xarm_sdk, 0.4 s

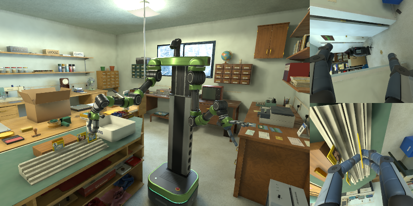R 809 -215 139, 27 9 -96, -4 100 9, 0, tips 0 -8 144, 12 7 146, -12 8 146. L 367 637 197, 55 78 -31, -18 -25 -95, 126, tips 0 75 145, 12 -74 147, -12 -74 147. Base. Camera 1399 760 587, -79 -58 -22, -59 80 1
right.set_servo_cartesian([808.9, -214.9, 138.8, 174.8, 15.9, -179.4])
right.set_gripper_position(0)
right.move_thumb(0.0, -8.4, 144.5)
right.move_index(11.5, 6.8, 146.2)
right.move_middle(-11.5, 7.6, 145.9)
left.set_servo_cartesian([367.0, 636.9, 196.8, -108.0, 0.0, -35.0])
left.set_gripper_position(850)
left.move_thumb(0.0, 75.2, 145.4)
left.move_index(11.5, -74.1, 146.5)
left.move_middle(-11.5, -74.1, 146.5)
base.move(0.0, 0.0, 0.0)

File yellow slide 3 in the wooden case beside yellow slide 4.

right.set_servo_cartesian([809.6, -214.7, 138.1, 174.8, 15.8, -179.4])
right.move_thumb(0.0, -0.4, 141.1)
right.move_index(11.5, 0.4, 143.2)
right.move_middle(-11.5, 2.2, 143.7)
left.set_servo_cartesian([368.0, 637.1, 196.2, -108.1, 0.0, -35.0])
base.move(-68.9, -8.7, 0.0)
